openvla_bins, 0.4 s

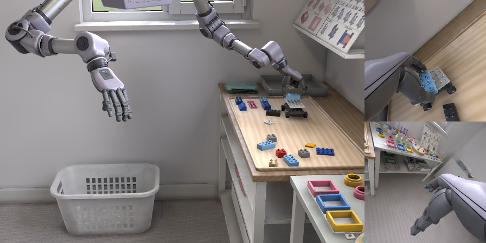R -206 -30 1505, 1 94 34, 67 24 -70, 96, tips 15 -12 123, 26 105 124, 5 106 125, -16 106 122, -40 102 103. L 494 -118 2181, 1 94 33, -100 -1 6, 57, tips 14 -11 124, 24 -83 125, 5 -83 125, -12 -42 56, -28 -39 51. Base. Camera 732, -1 -94 -34

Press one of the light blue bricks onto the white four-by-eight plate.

128 128 128 128 128 128 255 128 128 128 128 128 128 128 128 128 128 128 128 128 128 128 135 134 129 128 114 124 113 128 128 128 128 128 128 128 128 128 128 128 128 128 128 128 128 128 128
